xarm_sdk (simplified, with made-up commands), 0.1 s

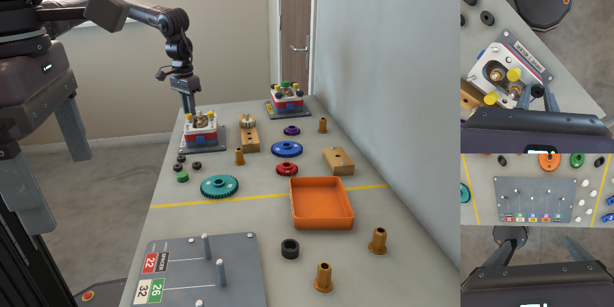R 340 -437 314, 0 0 -100, 0 -100 0, 110. L 447 299 89, 0 0 -100, -56 83 0, 25. Base. Camera 483 -712 470, 8 87 -49, 99 -14 -9
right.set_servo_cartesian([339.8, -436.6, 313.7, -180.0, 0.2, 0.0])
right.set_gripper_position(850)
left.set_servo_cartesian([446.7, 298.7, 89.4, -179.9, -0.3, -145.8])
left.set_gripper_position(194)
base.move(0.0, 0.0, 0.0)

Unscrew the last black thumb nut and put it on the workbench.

right.set_servo_cartesian([339.5, -436.5, 313.7, -180.0, 0.1, 0.0])
left.set_servo_cartesian([447.0, 299.2, 90.6, -180.0, -0.3, -116.9])
left.set_gripper_position(118)
base.move(0.0, -0.1, 0.0)
